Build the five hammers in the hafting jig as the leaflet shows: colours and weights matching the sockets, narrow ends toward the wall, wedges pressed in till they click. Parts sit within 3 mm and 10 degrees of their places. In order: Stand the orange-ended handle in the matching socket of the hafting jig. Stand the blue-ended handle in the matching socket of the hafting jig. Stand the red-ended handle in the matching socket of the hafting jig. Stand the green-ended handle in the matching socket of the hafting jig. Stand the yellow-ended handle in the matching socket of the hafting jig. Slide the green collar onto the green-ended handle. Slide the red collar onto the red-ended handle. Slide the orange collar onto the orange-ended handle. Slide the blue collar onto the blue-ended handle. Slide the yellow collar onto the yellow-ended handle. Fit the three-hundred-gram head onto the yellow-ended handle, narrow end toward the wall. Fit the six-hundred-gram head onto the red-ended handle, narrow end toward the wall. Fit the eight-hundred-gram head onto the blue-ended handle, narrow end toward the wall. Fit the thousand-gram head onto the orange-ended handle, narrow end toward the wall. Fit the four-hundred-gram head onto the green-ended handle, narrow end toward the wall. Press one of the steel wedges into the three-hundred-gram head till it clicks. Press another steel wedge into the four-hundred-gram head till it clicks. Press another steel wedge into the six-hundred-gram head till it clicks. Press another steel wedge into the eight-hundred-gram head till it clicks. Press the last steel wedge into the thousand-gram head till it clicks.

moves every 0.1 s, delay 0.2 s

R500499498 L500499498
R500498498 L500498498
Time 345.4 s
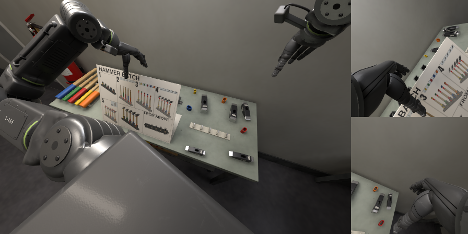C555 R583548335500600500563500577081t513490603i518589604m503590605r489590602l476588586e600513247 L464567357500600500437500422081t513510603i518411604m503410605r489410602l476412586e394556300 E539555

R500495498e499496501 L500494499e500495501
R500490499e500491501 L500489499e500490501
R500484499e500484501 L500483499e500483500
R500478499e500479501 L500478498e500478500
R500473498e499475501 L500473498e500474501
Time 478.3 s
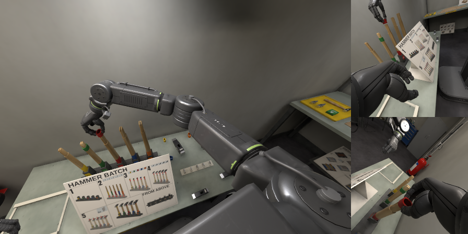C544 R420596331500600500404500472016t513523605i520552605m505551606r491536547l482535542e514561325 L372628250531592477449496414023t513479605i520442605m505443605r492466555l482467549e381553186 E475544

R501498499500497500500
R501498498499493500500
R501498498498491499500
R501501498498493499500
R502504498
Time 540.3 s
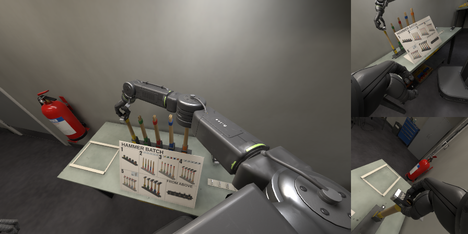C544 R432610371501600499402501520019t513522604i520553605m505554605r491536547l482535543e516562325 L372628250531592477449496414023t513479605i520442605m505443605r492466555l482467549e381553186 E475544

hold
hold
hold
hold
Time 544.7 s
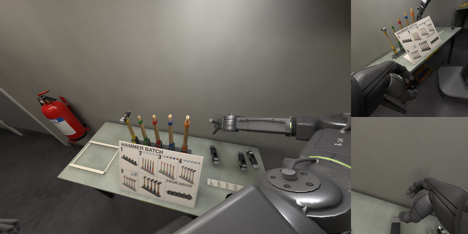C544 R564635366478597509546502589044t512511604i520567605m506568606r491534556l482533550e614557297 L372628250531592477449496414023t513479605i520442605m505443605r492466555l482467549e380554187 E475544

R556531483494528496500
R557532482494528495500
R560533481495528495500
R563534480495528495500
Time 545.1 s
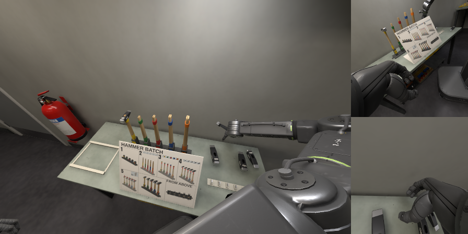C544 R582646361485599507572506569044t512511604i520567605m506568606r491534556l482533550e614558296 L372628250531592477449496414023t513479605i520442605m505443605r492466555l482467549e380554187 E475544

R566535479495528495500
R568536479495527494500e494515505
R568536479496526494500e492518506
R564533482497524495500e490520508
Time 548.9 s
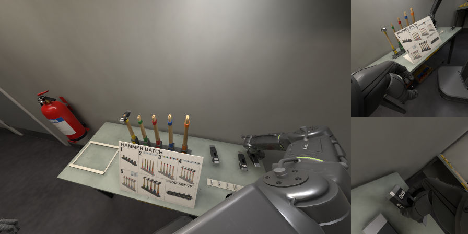C544 R631678344500600500600500503024t513520604i520557605m506557605r492534551l482533546e608571299 L371628250530592477449496414023t513479605i520442605m505443605r492466555l482467549e380554186 E475544

R450433516496468503500i499488497r500501498l500501499
R444433518496468503500
R440435519497468504500
R437437520498468504500
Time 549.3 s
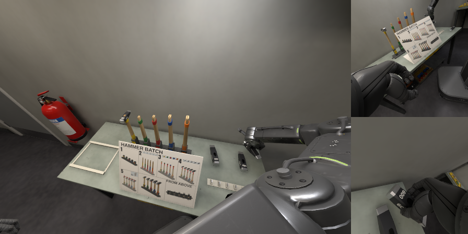C544 R621659348499600496595502533024t513520605i520557605m505556606r492534549l482533544e615556293 L371628250530592477449496414023t513479605i520442605m505443605r492466555l482467549e380554186 E475544

R435438520499467505500
R434440520500467505500
R432442520501467505500
R431444519503467505500
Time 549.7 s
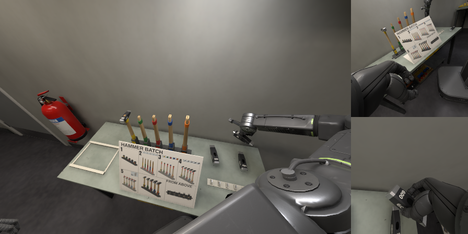C544 R601637355498600492576507565024t513520605i520557606m505557606r492535548l482534544e617548289 L371628250530592477449496414023t513479605i520442605m505443605r492466555l482467549e380554186 E475544

R430447519504467504500
R430449518505468504500
R430452516505468504500
R429454515506468503500
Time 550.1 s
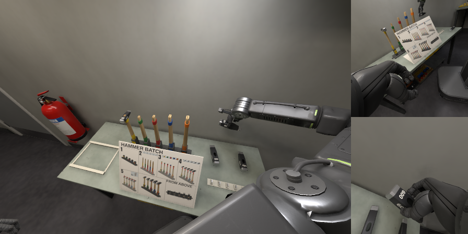C544 R575617363496600492541509591024t513520605i520557606m505557606r492535548l482534544e617548291 L372628250530592477449496414023t513479605i520442605m505443605r492466555l482467549e380554186 E475544

R430458513507468502500
R430461511507468502500e478515531
R431464509507468502500e473512533
R431466507507468501500
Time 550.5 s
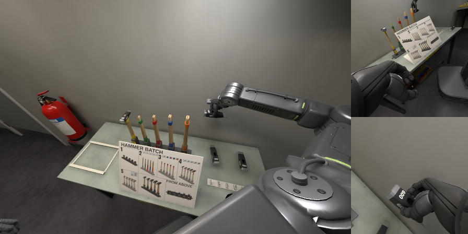C544 R551602369496600497504503600024t513520605i520556606m505557606r492535548l482534544e612554299 L372628250530592477449496414023t513479605i520442605m505443605r492466555l482467549e380554186 E475544

R431469504508468500500
R431473501507468499500
R431477497506468498500
R432480494505468498500
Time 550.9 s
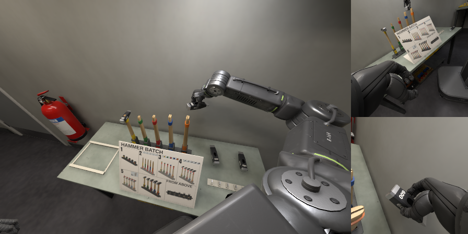C544 R527591372495600503466496594024t513520605i520556606m505557606r492535548l482534544e602558310 L372628250530592477449496414023t513479605i520442605m505443605r492466555l482467549e380553186 E475544

R433485490504469498500
R434490487503469497500
R437497482501468497500e452502523
R441503479499468496500
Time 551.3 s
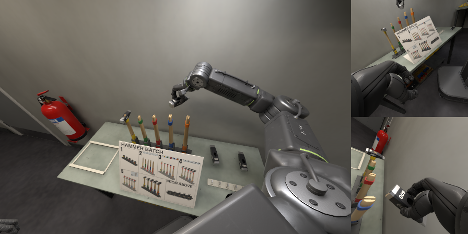C544 R504584371496600507433492574024t513520605i520556606m505556606r492535548l482534544e588561321 L372628250530592477449496414023t513479605i520442605m505443605r492466555l482467549e381553186 E475544

R449512477496469497500
R458520477495472497500
R472525482495477498500
R485525488496483499500
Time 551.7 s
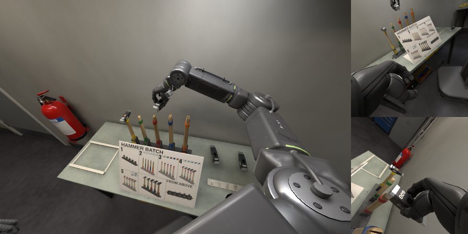C544 R483585365499600505410497544024t513520605i520556606m505556606r492535548l482534544e572562329 L372628250531592477449496414023t513479605i520442605m505443605r492466555l482467549e381553186 E475544

R495517494498490500500
hold
hold
hold
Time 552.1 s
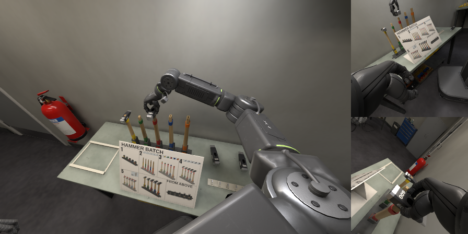C544 R475594361500600500403500522024t513520605i520556606m505556606r492535548l482534544e565567330 L372628250531592477449496414023t513479605i520442605m505443605r492466555l482467549e381553186 E475544

hold
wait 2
R503497499
hold
hold
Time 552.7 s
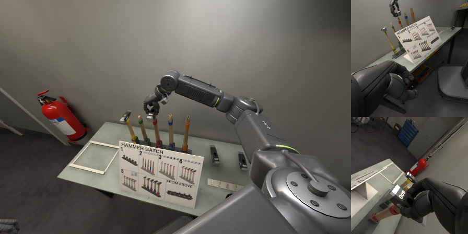C544 R475595361500600500402500522024t513520605i520556606m505556606r492535548l482534544e565567330 L372628250531592477449496414023t513479605i520442605m505443605r492466555l482467549e381553186 E475544

R502497499
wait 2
R501498499501500500500
R502500499502501500500
R502502499503502500500
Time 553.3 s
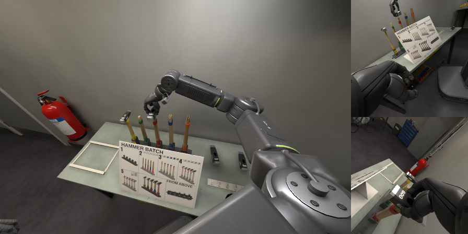C544 R475595361500600500402500522024t513520605i520556606m505556606r492535548l482534544e566567330 L372628250531592477449496414023t513479605i520442605m505443605r492466555l482467549e381553186 E475544

R502503499
R501504499
R501505499
R502505499
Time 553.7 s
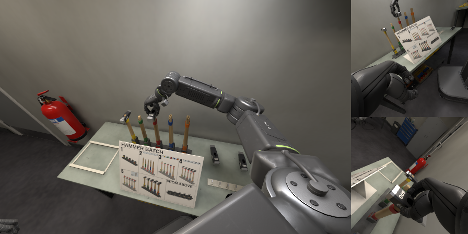C544 R475596361500600503403500523024t513520605i520556606m505556606r492535548l482534544e566567329 L372628250531592477449496414023t513479605i520442605m505443605r492466555l482467549e381553186 E475544

R502505499
R502504499
R501504499
R501504499
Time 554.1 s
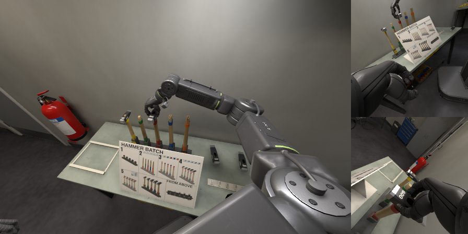C544 R475599361500600502403500523024t513520605i520556606m505556606r492535548l482534544e566569329 L372628250531592477449496414023t513479605i520442605m505443605r492466555l482467549e381553186 E475544

R501505499
R502505499
R502505499
R502504499
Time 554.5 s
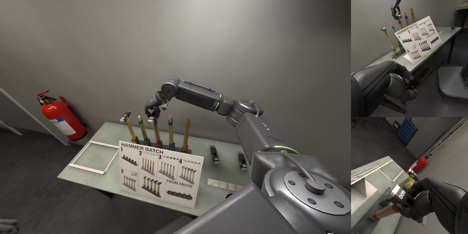C544 R475601361500600503403500523024t513520605i520556606m505556606r492535548l482534544e566570329 L372628250531592477449496414023t513479605i520442605m505443605r492466555l482467549e381553186 E475544

R502504499
R501503499
hold
hold
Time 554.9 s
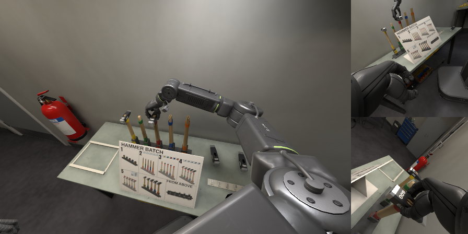C544 R475603361500600502403500523024t513520605i520556606m505556606r492535548l482534544e567571328 L372628250531592477449496414023t513479605i520442605m505443605r492466555l482467549e381553186 E475544

hold
R502499499t500517495i498490497m500491496r500501499l500501499
Rt500506499i499497499m500497499l500501500
R502498499t500499500i500501500m500501500r500499500l500500501
R502497499i501502500r500499501l500499501
